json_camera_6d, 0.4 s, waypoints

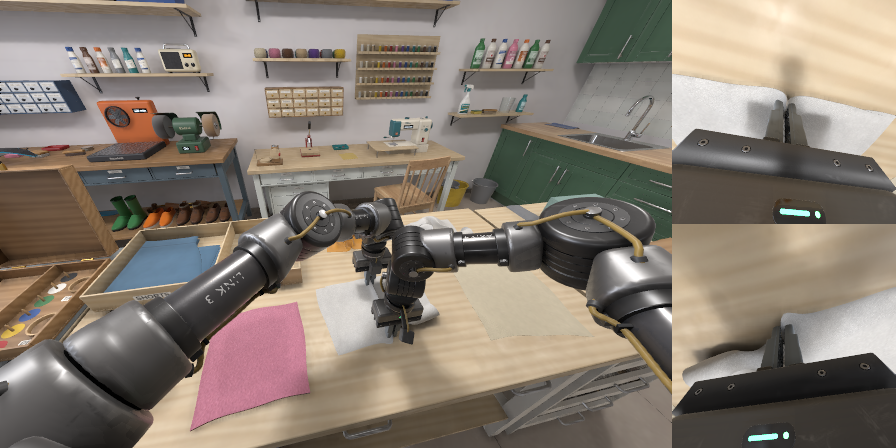R 146 286 594, 0 82 57, -98 11 -15, 5. L 110 187 737, 1 82 57, 98 -11 14, 5. Base. Camera 1448, 0 -82 -57
{"right": {"position": [0.146, 0.286, 0.594], "rotation": [0.182, 0.564, -0.806, -0.983, 0.107, -0.148], "gripper": 0.005}, "left": {"position": [0.110, 0.187, 0.737], "rotation": [-0.179, -0.562, 0.807, 0.984, -0.107, 0.144], "gripper": 0.005}, "base": [0.000, 0.000, 0.000]}

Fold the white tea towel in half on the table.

{"right": {"position": [0.147, 0.288, 0.596], "rotation": [0.184, 0.558, -0.809, -0.983, 0.106, -0.151], "gripper": 0.002}, "left": {"position": [0.109, 0.188, 0.739], "rotation": [-0.177, -0.566, 0.805, 0.984, -0.102, 0.145], "gripper": 0.000}, "base": [0.000, 0.000, 0.000]}
